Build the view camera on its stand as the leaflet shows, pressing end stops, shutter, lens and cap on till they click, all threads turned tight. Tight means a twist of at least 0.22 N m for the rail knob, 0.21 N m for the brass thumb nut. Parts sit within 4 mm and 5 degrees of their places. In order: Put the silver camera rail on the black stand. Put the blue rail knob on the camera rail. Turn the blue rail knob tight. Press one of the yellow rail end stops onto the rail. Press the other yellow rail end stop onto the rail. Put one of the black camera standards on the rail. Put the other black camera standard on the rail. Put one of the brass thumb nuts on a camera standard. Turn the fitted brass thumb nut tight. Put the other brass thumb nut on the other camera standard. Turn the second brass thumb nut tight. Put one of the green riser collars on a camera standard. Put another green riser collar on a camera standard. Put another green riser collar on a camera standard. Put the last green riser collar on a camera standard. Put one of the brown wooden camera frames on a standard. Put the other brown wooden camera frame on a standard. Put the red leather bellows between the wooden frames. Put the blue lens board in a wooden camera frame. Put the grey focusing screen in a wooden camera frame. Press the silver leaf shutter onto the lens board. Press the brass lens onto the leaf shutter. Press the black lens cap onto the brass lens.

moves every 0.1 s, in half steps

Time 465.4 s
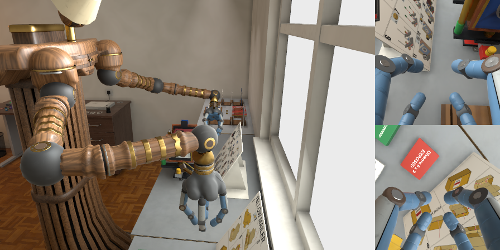C520 R506650435500600500599500484037t500472679i528500679m500528679r472500679e405581406 L538671679489570429428445457071t500545679i545500678m500455678r455500679e442601724

L570514501535494499500e566458476
L570516499538492497500e567460472
L570516499538492497500e567462466
L568516499536492497500e568466460
L566520498536492497500e565470455
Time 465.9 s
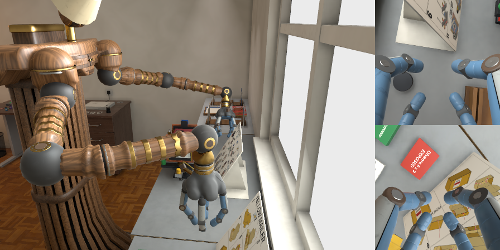C520 R506650435500600500599500484037t500472679i528500679m500528679r472500679e405581406 L558676680493589455431463437071t500545679i545500678m500455678r455500679e459590715

L566522498536492495500e564474450
L563524498536492495500e566480445
L559526497536492495500e563486440
L552530497536492495500e560490437
L544536497534494494500e553496437
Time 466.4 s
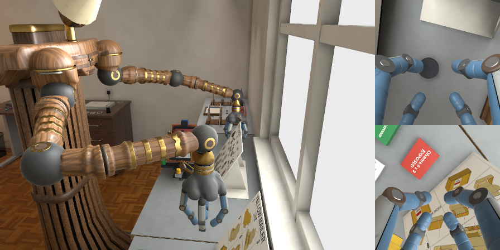C520 R506650435500600500599500484037t500472679i528500679m500528679r472500679e405581406 L576684681497599486435488425071t500545679i545500678m500455678r455500679e476585701

L532538498531494493500
L515538500522494495500
L502532500513498497500
L496522501
hold
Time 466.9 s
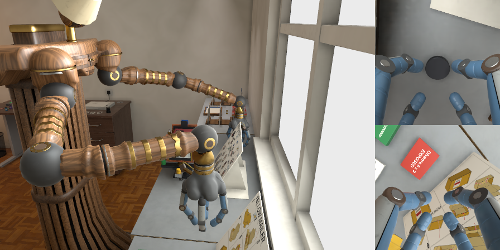C520 R506650435500600500599500484037t500472679i528500679m500528679r472500679e405581406 L579692681500600500437500422071t500545679i545500678m500455678r455500679e481586693

hold
hold
L498522500
L496546499
L496550499500498500500
L498538501
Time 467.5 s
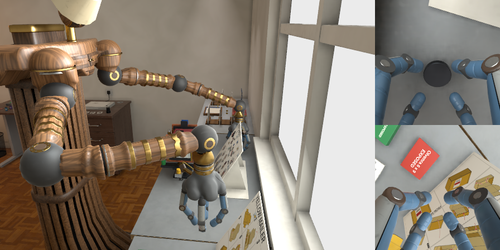C520 R506650435500600500599500484037t500472679i528500679m500528679r472500679e405581406 L579700681500600500437500422071t500545679i545500678m500455678r455500679e482592690

L496530499
L496526499e511516474
L498516501
hold
hold
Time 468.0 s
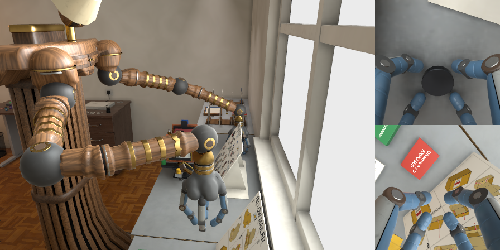C520 R506650435500600500599500484037t500472679i528500679m500528679r472500679e405581406 L579706681500600500438500422071t500545679i545500678m500455678r455500679e483595687

Lt500498500i498500500m500502500r502500500
Lt500492500i493500500m500507500r508500500
Lt500488500i489500500m500511500r511500500
Lt500488500i489500500m500511500r512500500
Lt500488500i489500500m500511500r512500500
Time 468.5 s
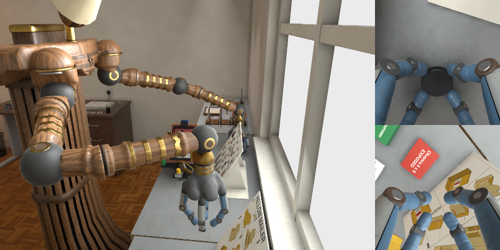C520 R506650435500600500599500484037t500472679i528500679m500528679r472500679e405581406 L579706681500600500438500422052t500535680i537500679m500463679r464500679e483595687

Lt500499499i499500499m500501499r501500499
Lt500490494i485500492m500516492r515500492
Lt500480488i470500484m500531483r529500483
Lt500472485i462500478m500539477r538500477
hold
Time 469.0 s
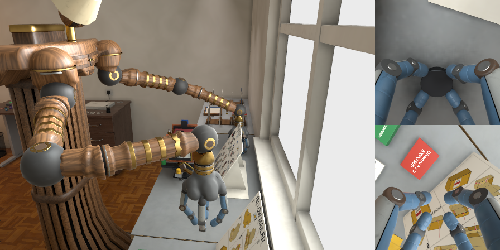C520 R506650435500600500599500484037t500472679i528500679m500528679r472500679e405581406 L579706681500600500438500422049t500533678i535500678m500464678r467501677e483595687

Lt500474486r536499479
hold
hold
L496478501498500500500
L494460500494502500500
L484452504485502500500
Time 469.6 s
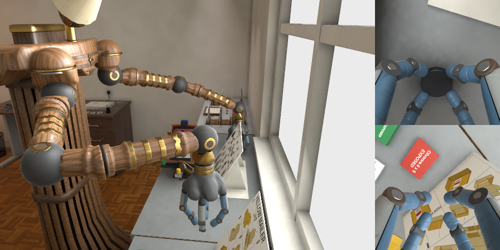C520 R506650435500600500599500484037t500472679i528500679m500528679r472500679e405581406 L579701681500600497437497423049t500533678i535500678m500464678r467501677e481593690

L472454503477502502500
L457454506470502505500
L445456504466504506500e458502549
L436458506462504505500i463499478m501539477r535498479e451508554
L430460507462504505500e448516551
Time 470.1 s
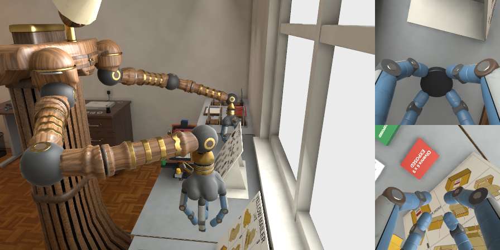C520 R506650435500600500599500484037t500472679i528500679m500528679r472500679e405581406 L565689681497595468435474429049t500533678i535500678m500464678r467501677e469591706

L426464506462502505500e442524547
L425464503462502505500
L423468503462504505500
L421468502462504505500
L421470502462504505500e446534523
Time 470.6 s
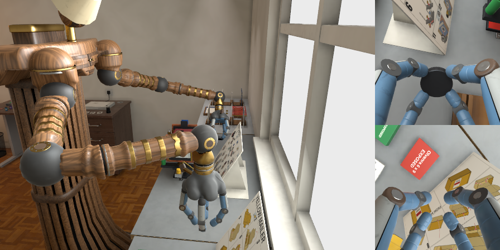C520 R506650435500600500599500484037t500472679i528500679m500528679r472500679e405581406 L545679681493579439434450443049t500533678i535500678m500464678r467500677e450598720

L419470502462504505500m502539477r535497480e446536519
L419472500460502504500e445540515
L420472498460502504500
L420474498462504505500
L420476496462504505500
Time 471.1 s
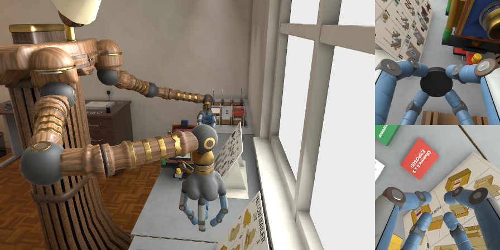C520 R506650435500600500599500484037t500472679i528500679m500528679r472500679e405581406 L523671680490553416435433465049t500533678i535500678m501464678r467500677e431609725

L423476495462502503500e449544499
L423476493462504503500e450542495
L424478489460504502500e453548490
L427480485460502502500e455552484
L433482481462502505500e458552479
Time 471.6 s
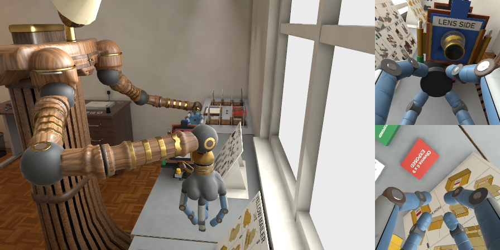C520 R506650435500600500599500484037t500472679i528500679m500528679r472500679e405581406 L504664677488521403435424491049t500533678i535500678m501464678r467499677e414621724

L441484474462502503500e463550474
L455490466468502502500
L471494461475502502500i462497478
L482496456
L489498456
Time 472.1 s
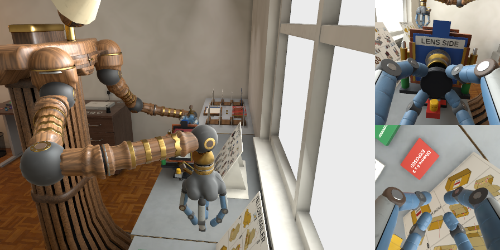C520 R506650435500600500599500484037t500472679i528500679m500528679r472500679e405581406 L495661667487500401436423508049t500533678i535500678m501464678r467499677e405633718

L493498471
L496498491
hold
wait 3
L496498499
L497496497
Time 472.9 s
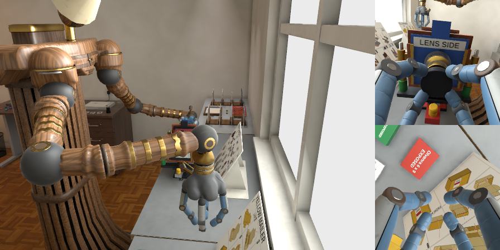C520 R506650435500600500599500484037t500472679i528500679m500528679r472500679e406581406 L494661664487500401437423508049t500533678i535500678m501464678r467499677e404634717

L498496493
L497498489
L495500488
L495498488
L497498489t500476487i462497478m500539477r534499481e501498502
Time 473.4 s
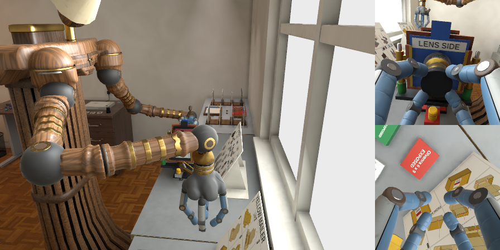C520 R506650435500600500599500484037t500472679i528500679m500528679r472500679e406581406 L494661662487500401436423508049t500533678i535500678m501464678r467499677e403635717

L497498489
L497498489
L496498491
hold
hold
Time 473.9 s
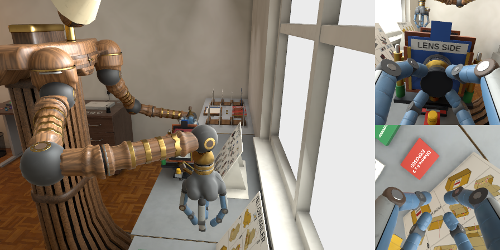C520 R506650435500600500599500484037t500472679i528500679m500528679r472500679e405581406 L494661659487500401437423508049t500533678i535499678m500464678r467500677e402635717

L498500500
hold
Li462498477m502540476r534497481
L497498495
L496498493
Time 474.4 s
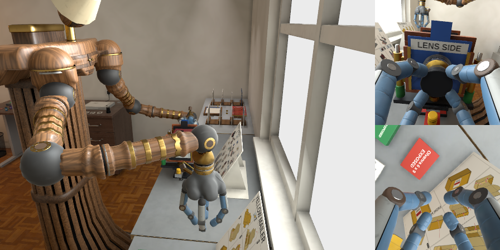C520 R506650435500600500599500484037t500472679i528500679m500528679r472500679e405581406 L493661659487500401437423508049t500533678i535500678m500464678r467500677e402635717

L496498493
L496498491
L496498491
L497498489
hold
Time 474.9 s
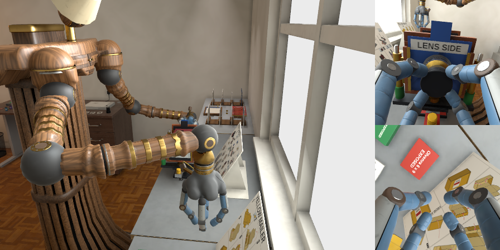C520 R506650436500600500599500484037t500472679i528500679m500528679r472500679e406581406 L493661658487500401437423508049t500532677i535499678m500464678r467500677e401636716

hold
L499500498
L501500504
L501498504
L499498504
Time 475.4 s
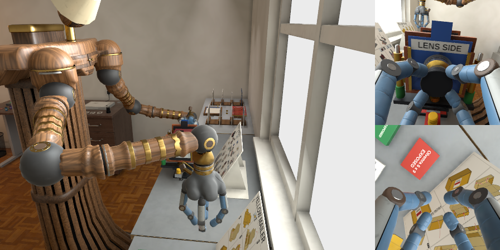C520 R506650435500600500599500484037t500472679i528500679m500528679r472500679e405581406 L494661658487500401437423508049t500532678i535499678m500464678r467500677e402636716

hold
Lr534496482
hold
hold
L497498497
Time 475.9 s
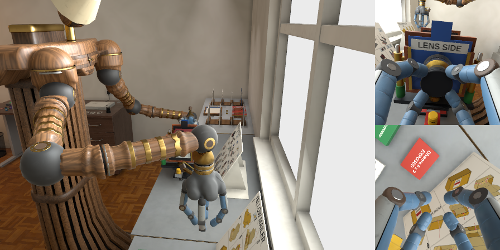C520 R506650435500600500599500484037t500472679i528500679m500528679r472500679e405581406 L494661659487500401437423508049t500532677i535500678m500464678r466499678e402636716

L496498493
L494498490
L495498488
L495498488
L495500486
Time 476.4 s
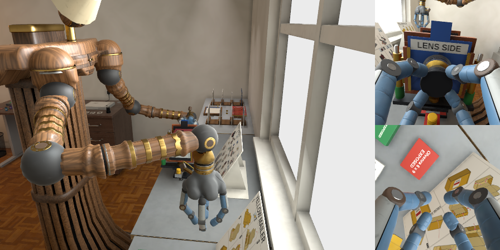C520 R506650436500600500599500484037t500472679i528500679m500528679r472500679e406581406 L493661658487500401437423508049t500532677i535500678m500464678r467499678e401636716

hold
hold
L499500498t501477488i462497478r533497482
L501500504
L500498506
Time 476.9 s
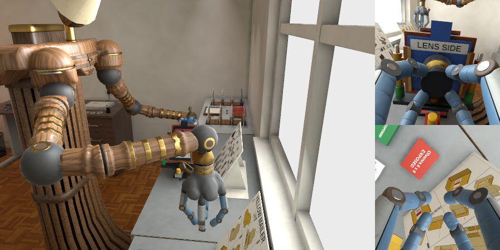C520 R506650435500600500599500484037t500472679i528500679m500528679r472500679e405581406 L494661658487500401437423508049t500532677i535500678m500464678r467499678e402636716

L500498506t501477488i461497477e507492506
hold
hold
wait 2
Lt501483492i470497484m501532483r526498487
L498500500t500494498i489499496m500512496r509499497
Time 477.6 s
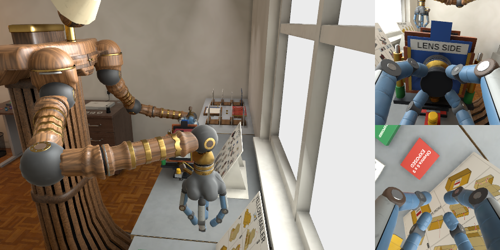C520 R506650435500600500599500484037t500472679i528500679m500528679r472500679e405581406 L494661659487500401437423508049t500532678i535500678m500464678r466499678e402635717

Lt500501500i501500500m500499500r499500500
L498500500500500500500t500501500
Lt500501499i501500499m500499499r499500499
L498498500t500502499i501500499m500499499r498500499
Lt500506500i505500500m500495500r494500500
Lt500508501i507500501m500493500r492500501
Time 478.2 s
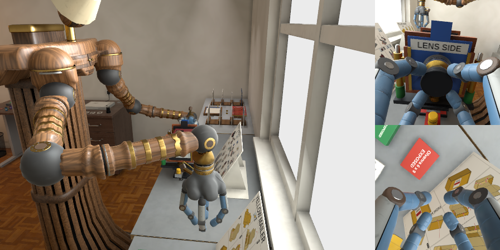C520 R506650435500600500599500484037t500472679i528500679m500528679r472500679e406581406 L494661659487500401437423509057t500537677i539500678m500460678r462500678e402635717

Li505500501m500495500r494500501
L498498501m500499501
L501500521m500501500
L505500545m500501500
L506498555
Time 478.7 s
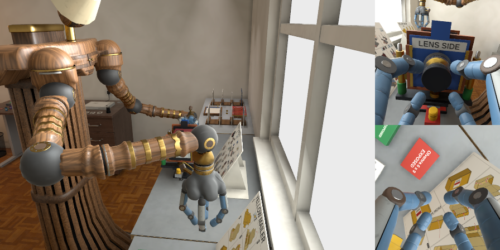C520 R506650435500600500599500484037t500472679i528500679m500528679r472500679e405581406 L494661664487500401437423508067t500543679i543500679m500456679r457500679e404634717

L506496555t500502500i502500500m500498500r497500500e528478513
L504482549t500507500i506500500m500494500r493500500
L504464542t500506500
L501454535
L500454525
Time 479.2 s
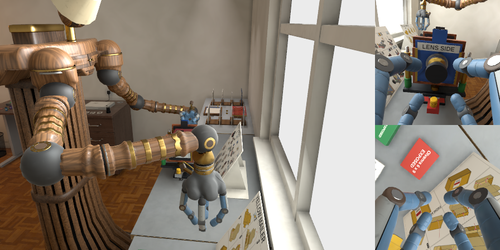C520 R506650435500600500599500484037t500472679i528500679m500528679r472500679e405581406 L496655677487500401437423508079t500549679i549500679m500451679r450500679e408628721

L498470514
L499486506
hold
hold
hold
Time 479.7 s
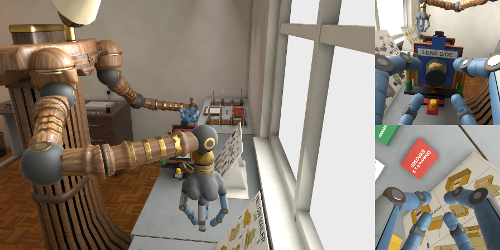C520 R506650435500600500599500484037t500472679i528500679m500528679r472500679e405581406 L496651679487500401437423508080t500550679i549500679m500451679r450500679e407627722

hold
hold
hold
hold
hold
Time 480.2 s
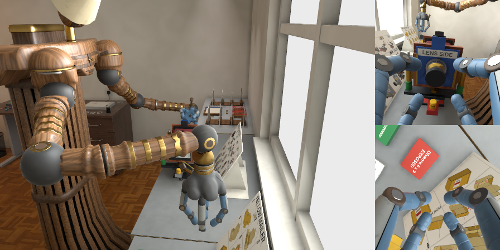C520 R506650435500600500599500484037t500472679i528500679m500528679r472500679e405581406 L496651679487500401437423508080t500550679i549500679m500451679r450500679e407627722

done
